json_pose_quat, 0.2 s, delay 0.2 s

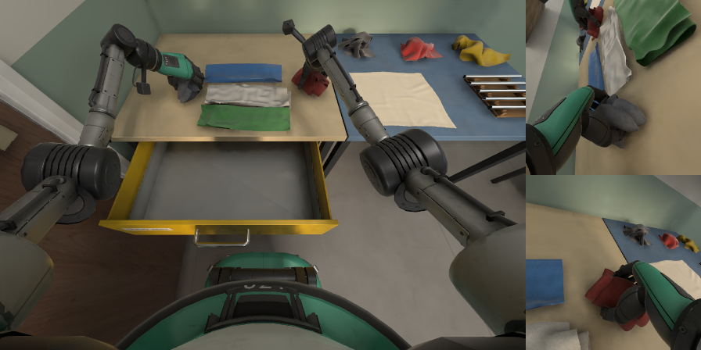R 765 -157 799, 21 16 -96, 77 -64 6, 55, tips 15 12 124, 21 81 125, 4 82 125, -13 82 122, -28 84 109. L 728 263 797, 41 14 -90, -29 96 1, 44, tips 15 -21 124, 20 -81 126, 4 -80 125, -13 -79 122, -27 -80 109. Base. Head 0 50. Camera 163 0 1201, 47 0 -88, 0 -100 0
{"right": {"position": [0.765, -0.157, 0.799], "rotation": [0.029, -0.895, -0.424, -0.132], "gripper": 0.055, "thumb": [0.015, 0.012, 0.124], "index": [0.021, 0.081, 0.125], "middle": [0.004, 0.082, 0.125], "ring": [-0.013, 0.082, 0.122], "little": [-0.028, 0.084, 0.109]}, "left": {"position": [0.728, 0.263, 0.797], "rotation": [0.218, -0.140, 0.965, 0.039], "gripper": 0.044, "thumb": [0.015, -0.021, 0.124], "index": [0.020, -0.081, 0.126], "middle": [0.004, -0.080, 0.125], "ring": [-0.013, -0.079, 0.122], "little": [-0.027, -0.080, 0.109]}, "base": [0.000, 0.000, 0.000], "head": [0.001, 0.872]}

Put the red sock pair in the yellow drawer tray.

{"right": {"position": [0.766, -0.157, 0.799], "gripper": 0.036, "thumb": [0.015, 0.026, 0.123], "index": [0.021, 0.074, 0.125], "middle": [0.004, 0.078, 0.125], "ring": [-0.013, 0.076, 0.122], "little": [-0.028, 0.078, 0.109]}, "left": {"position": [0.728, 0.264, 0.794], "rotation": [0.216, -0.140, 0.965, 0.043], "gripper": 0.040, "index": [0.021, -0.076, 0.126], "middle": [0.004, -0.076, 0.125], "ring": [-0.013, -0.072, 0.122], "little": [-0.027, -0.074, 0.109]}}
